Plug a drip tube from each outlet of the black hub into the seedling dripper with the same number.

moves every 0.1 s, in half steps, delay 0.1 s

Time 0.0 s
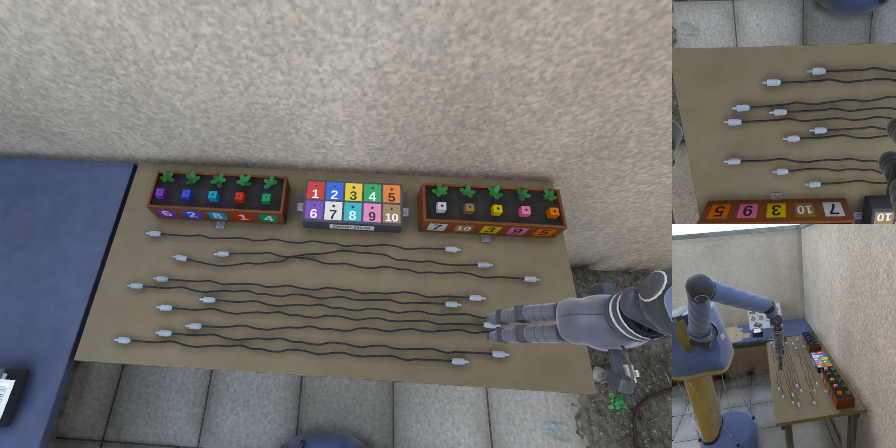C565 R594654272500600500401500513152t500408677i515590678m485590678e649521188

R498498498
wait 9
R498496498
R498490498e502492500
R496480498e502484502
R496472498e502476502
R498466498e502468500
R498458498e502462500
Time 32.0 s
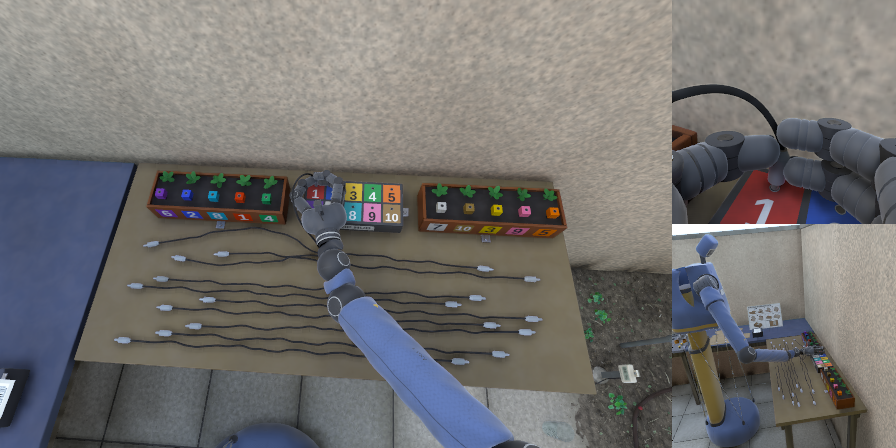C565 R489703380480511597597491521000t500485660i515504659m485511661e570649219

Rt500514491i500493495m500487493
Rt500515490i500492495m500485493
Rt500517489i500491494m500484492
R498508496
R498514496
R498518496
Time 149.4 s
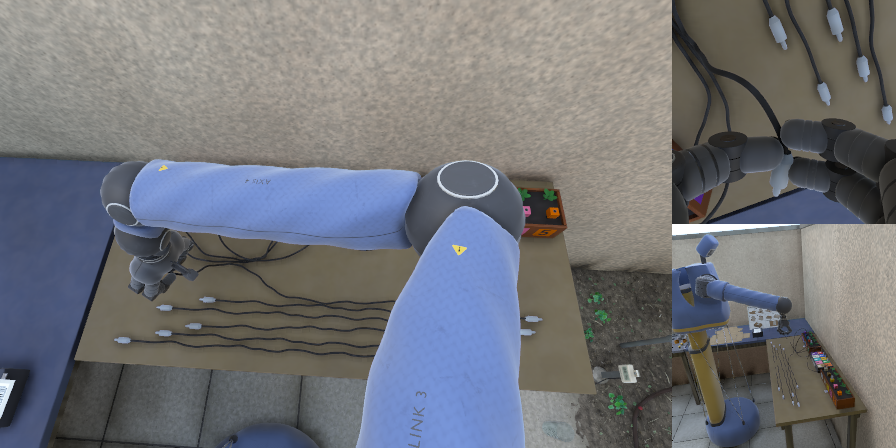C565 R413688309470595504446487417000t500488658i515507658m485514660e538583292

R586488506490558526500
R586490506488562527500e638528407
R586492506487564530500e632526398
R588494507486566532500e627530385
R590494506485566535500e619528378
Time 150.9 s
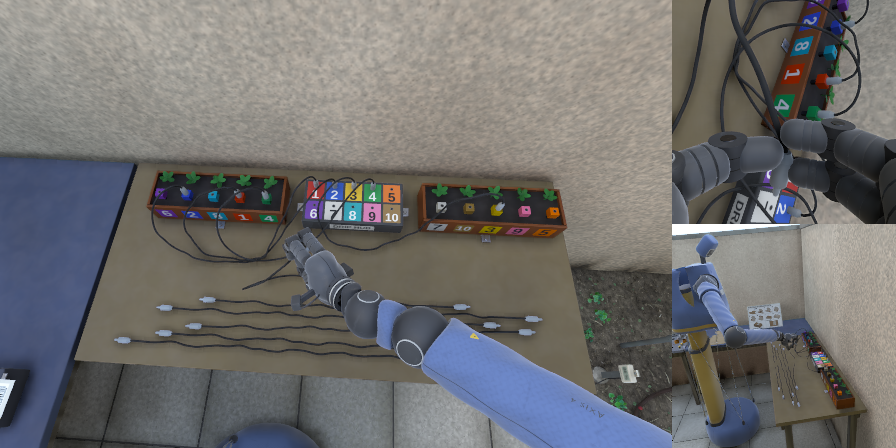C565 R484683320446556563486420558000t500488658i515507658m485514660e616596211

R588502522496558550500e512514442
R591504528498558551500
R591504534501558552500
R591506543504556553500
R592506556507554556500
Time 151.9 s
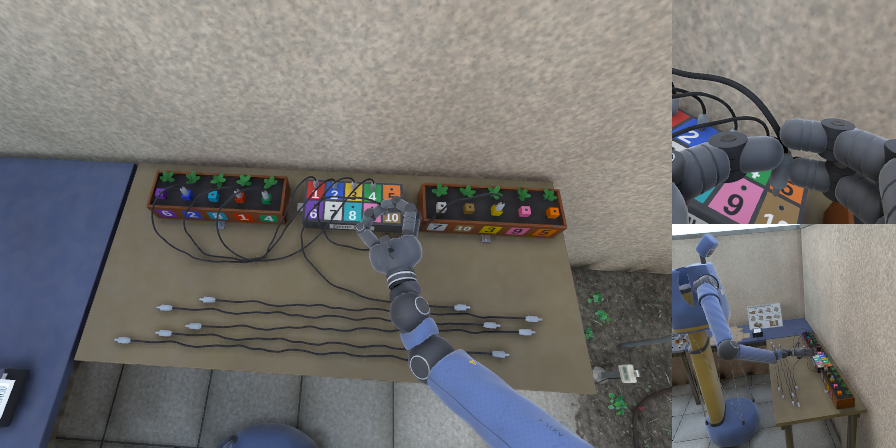C565 R533684353489514598595471515000t500488658i515507658m485514660e610616198

R533526610511520526500e426570555
R524538585508512514500e437554550
R513548553
R503552527
R498544510
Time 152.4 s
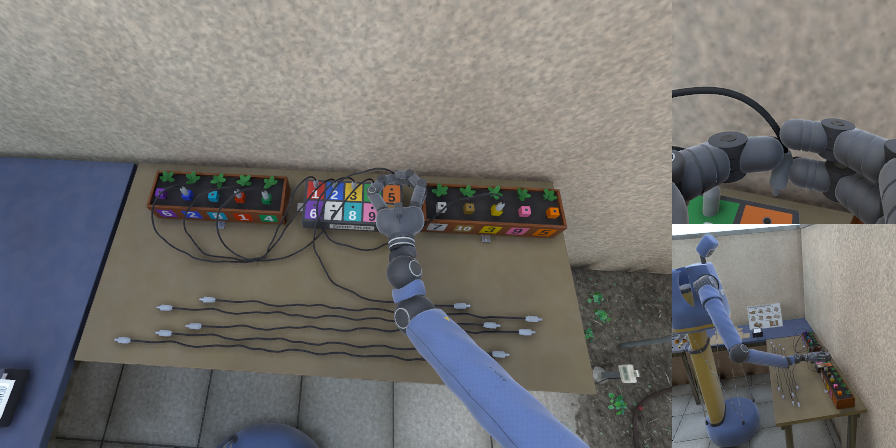C565 R541693376499506600599487501000t500488658i515507658m485514660e593633209

R496530502
hold
hold
hold
hold
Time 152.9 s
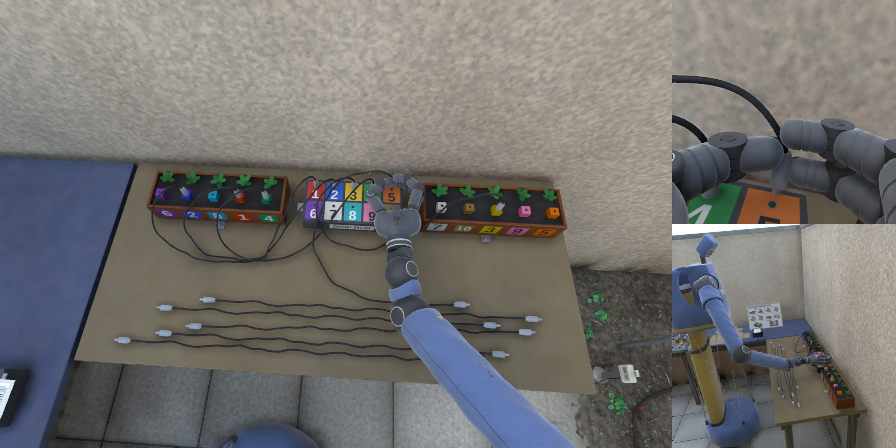C565 R541699377500506600599487501000t500488658i515507658m485514660e589637211

hold
hold
hold
hold
hold
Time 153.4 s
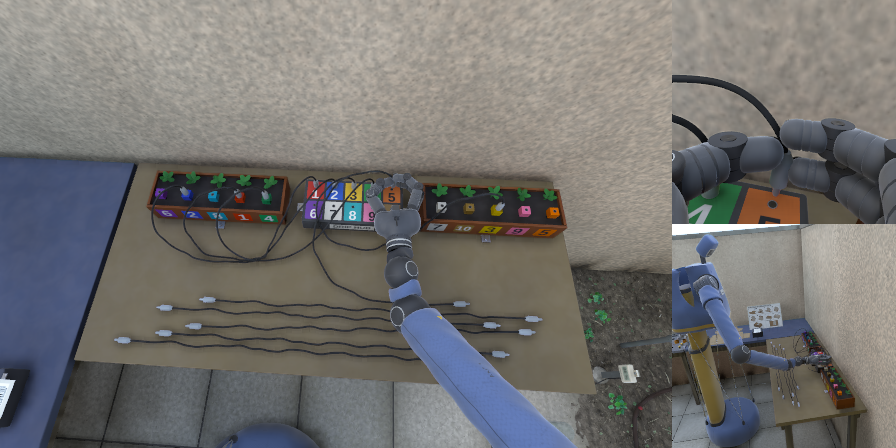C565 R541699377500506600599487501000t500488658i515507658m485514660e589637211

hold
hold
hold
hold
hold
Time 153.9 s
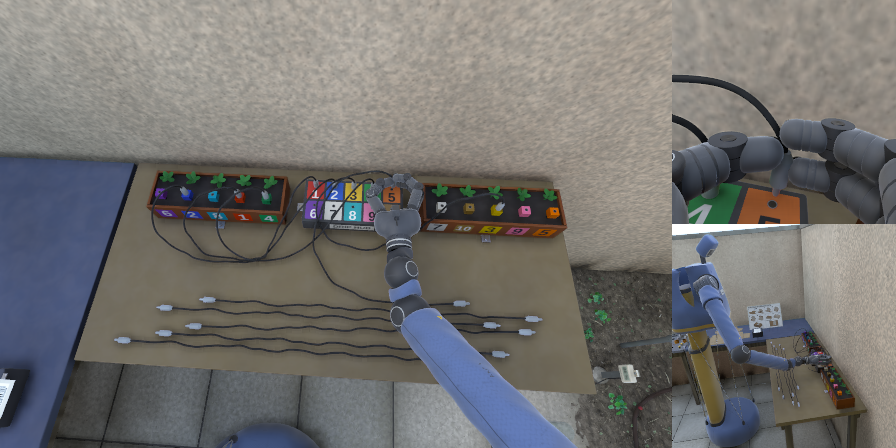C565 R541699377500506600599487501000t500488658i515507658m485514660e589637211

hold
hold
R497504497
R496512495499502498500
R497512499
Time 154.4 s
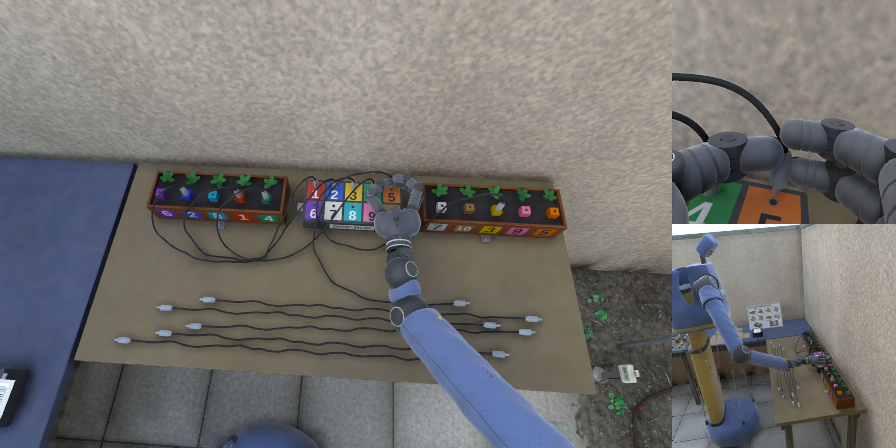C565 R541700377500506600599487501000t500488658i515507658m485514660e589637211

R497506503
R497504503
R497504503e498498510
R498504501e500496509
R499502498e497500503
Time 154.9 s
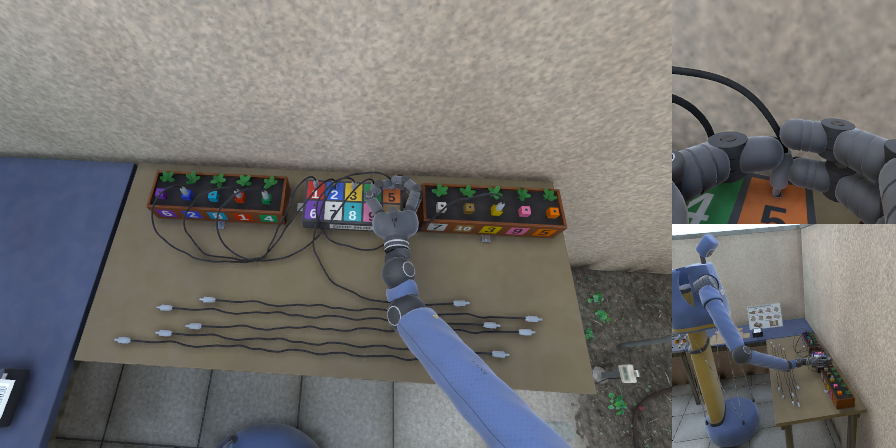C565 R540702378501506600599486500000t500488658i515507658m485514660e587639212

R498504496e496504500
R498506496e496504500
Re496504500
hold
hold
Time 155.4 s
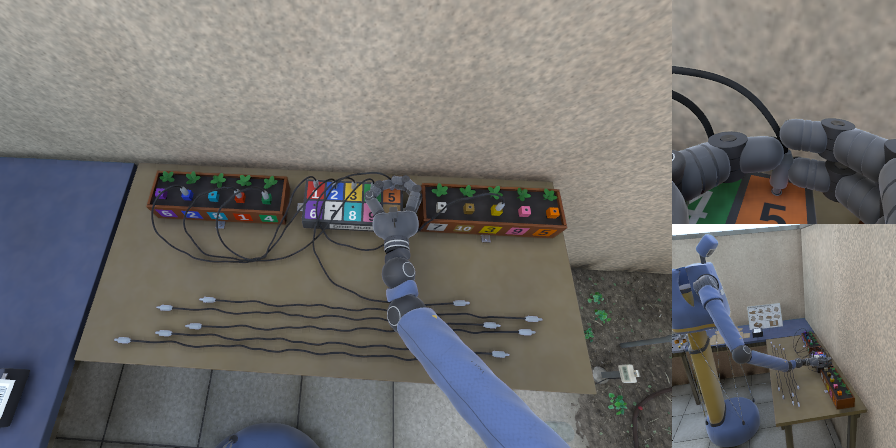C565 R541703378501506600599486500000t500488658i515507658m485514660e586639212

R498512496
R498520496
R498524495
R498528495
R498528495
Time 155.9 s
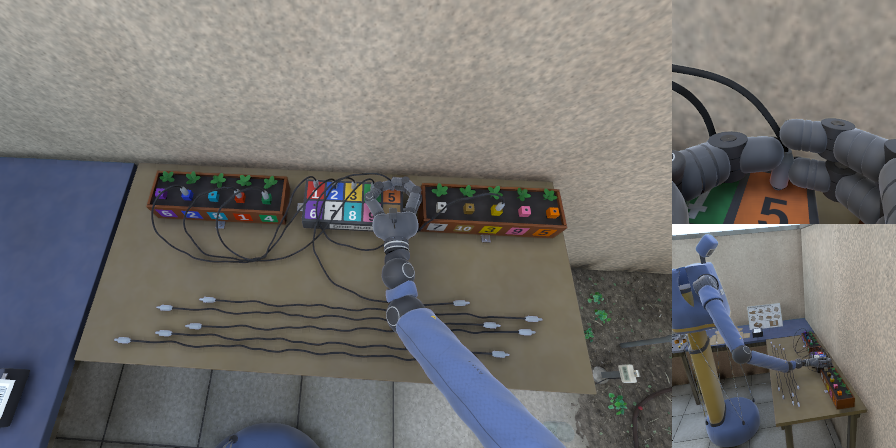C565 R541705378501506600599486500000t500488658i515507658m485514660e585640213

hold
hold
R498514496t500511493i500494496m500487493
R497508497t500503497i500502499m500495496
R497504497t500493500i500512502m500504499
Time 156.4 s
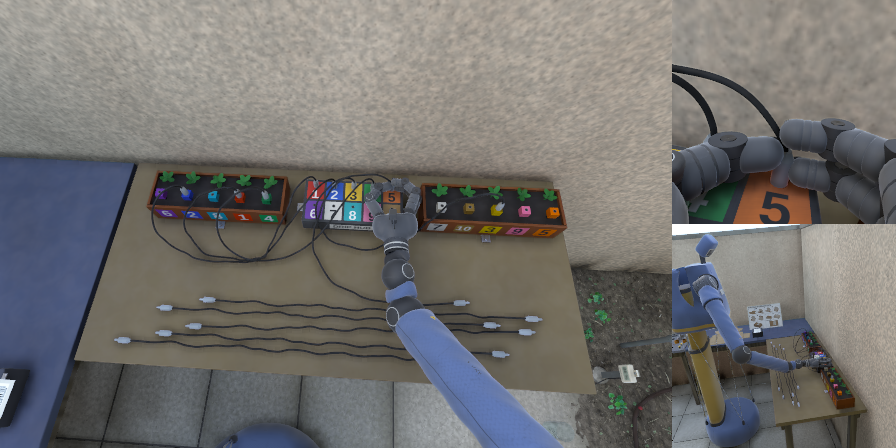C565 R541705378501507600599486500000t500488657i515507658m485514660e585640212

R498500496t500489501i500514502m500507500
R497498497t500488502i500514502m500508500
R496492500t500489503i500507501m500507501
R497490499t500490504i500502501m500507501
R499490498m500507501
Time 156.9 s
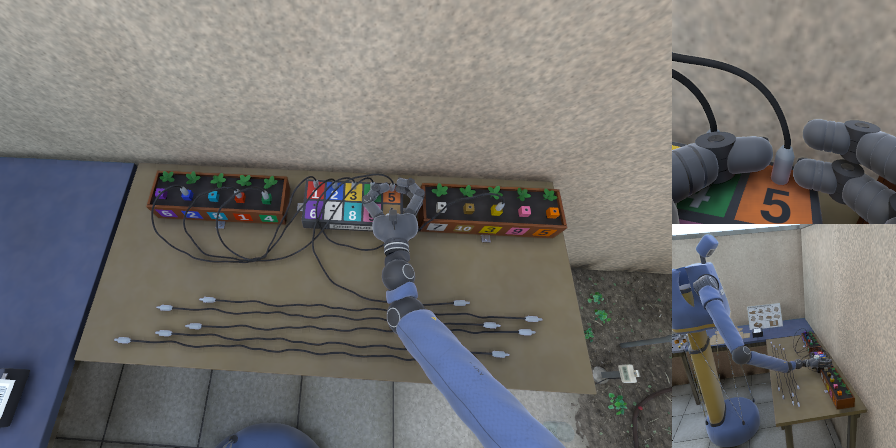C565 R540705378500507600599486501018t500479657i515522660m485518659e585640212

R500486485t500493503i500499500m500506501
R500482465m500505501e522486481
R498474440500500500500t500501500e537478466
R497464425499498498500t500505499m500498500
R499454413492490492500
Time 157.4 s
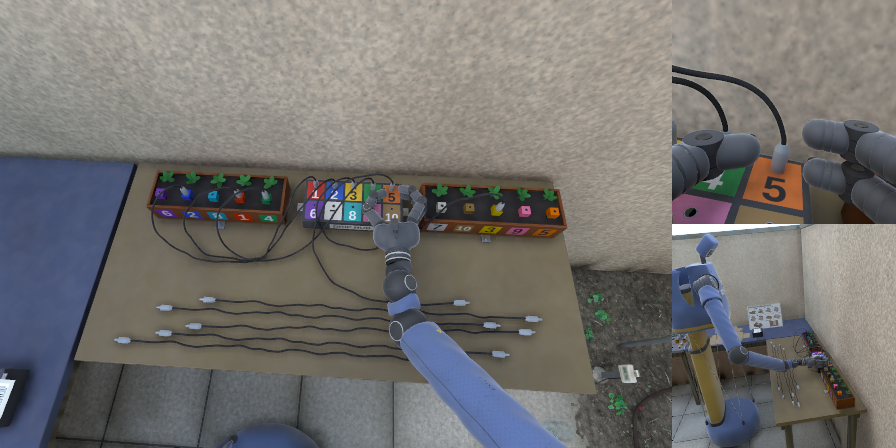C565 R540701368500507600599486501028t500473660i515522660m485525661e591637207

R501446412486482484500t500503499m500497500
R502444416482476479500m500498500
R502446420480472478500
R501444428476470476500
R500442430473470473500
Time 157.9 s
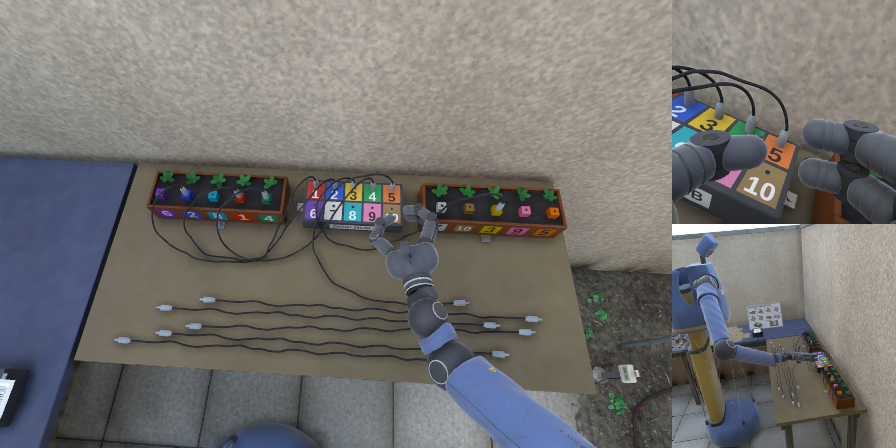C565 R541688345485524596593472522022t500477659i515522660m485522660e613614193

R502444436473470473500
R505448441475470474500
R509456446476472476500
R517464449476474476500
R527472453476474476500
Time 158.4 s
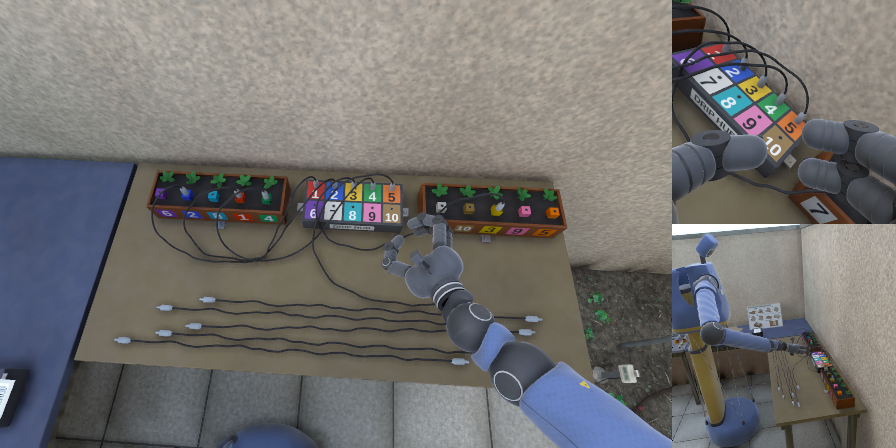C565 R542676328472550582575458551022t500477659i515522660m485521660e628582185

R535480454476474476500
R540486456474476476500
R543490459474476476500
R545494463474476476500
R547498464474478476500
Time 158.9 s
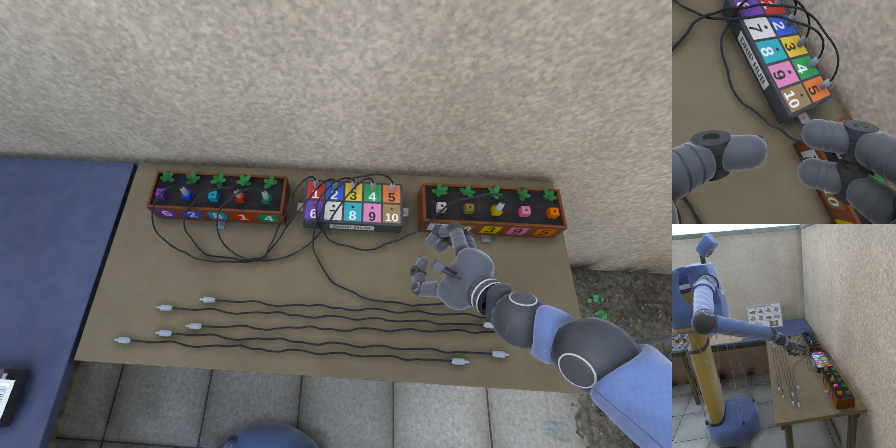C565 R552673316470572562552457574022t500477659i515522660m485521660e633564180

R548502466474478476500
R551506467473478475500
R551514467472478475500
R553522466471478473500
R552540469468476472500
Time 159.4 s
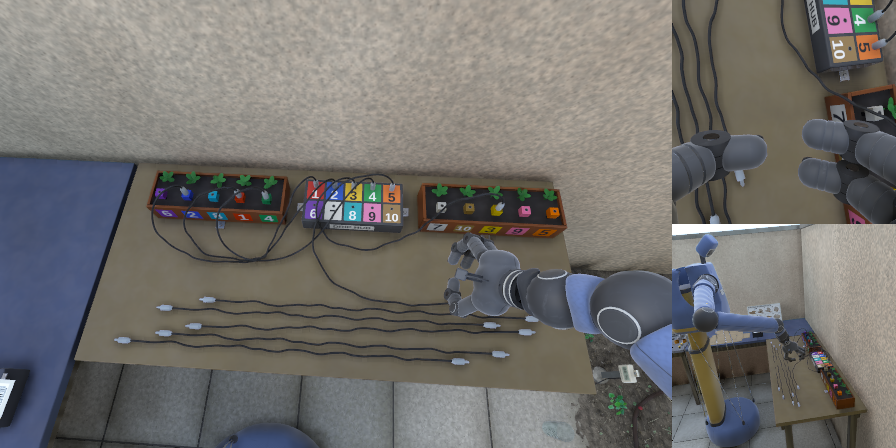C565 R566676306478590538526467591022t500477659i515522660m485521660e633561182

R549562472466474471500e480550570
R540584482464476472500e470566590
R529600492465478474500e458580604
R516598497471482478500
R510582498480488485500
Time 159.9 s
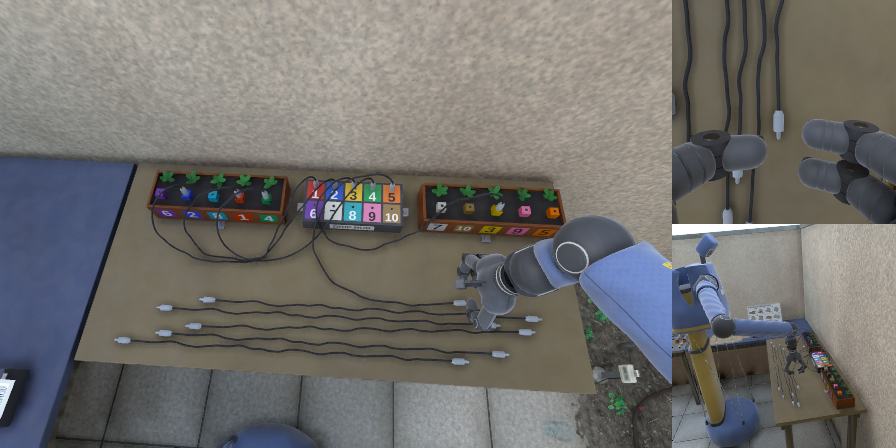C565 R578698300495600507500493600022t500477659i515522660m485521660e627575200

R505548498490494491500
R501518497
R497500499
hold
hold
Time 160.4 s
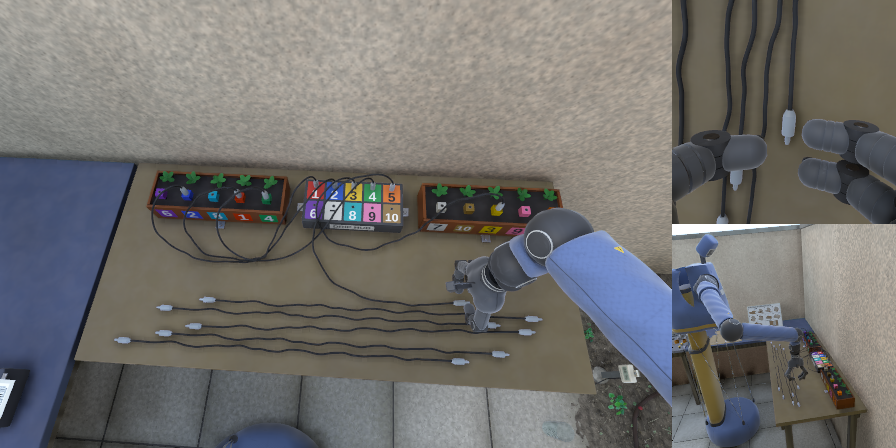C565 R579707300500600500495500600022t500477659i515522660m485521660e622583208

hold
R494520501497496497500
R488544503492492497500
R487556506490490498500
R491556504491492500500
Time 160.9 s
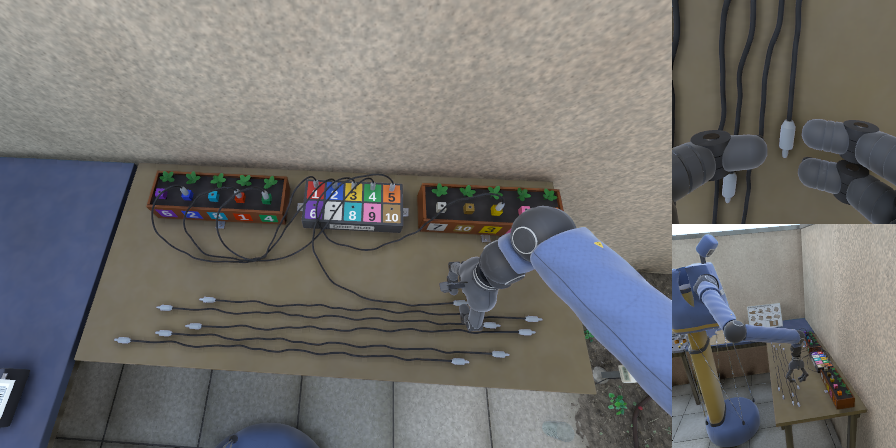C565 R578714301501600496491504600022t500477659i515522660m485521660e619587212

R493546499
R497532497499498498500
R497522499
R497516499
hold
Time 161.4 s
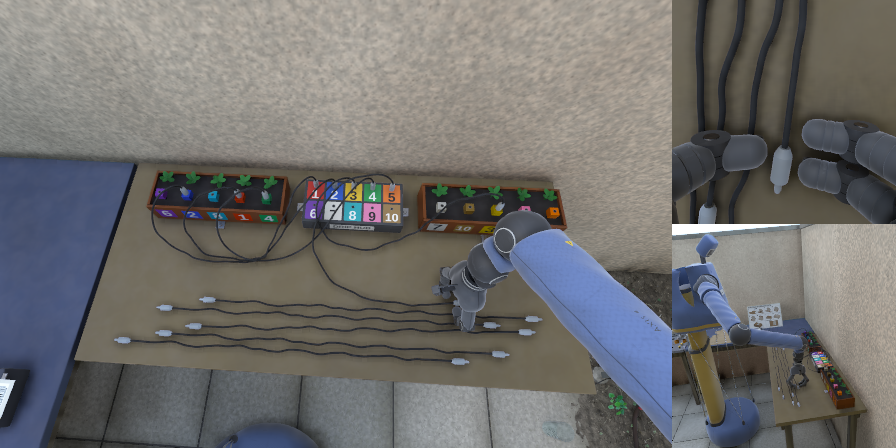C565 R577725301501600492488508599022t500477659i515521660m485521660e614594217

R498502496
Rt500501500m500501500
Ri500501501
Rt500504500i500497501m500496501
Rt500505500i500496501
Rt500505500i500496500m500495500
Rt500504500i500495500m500495500
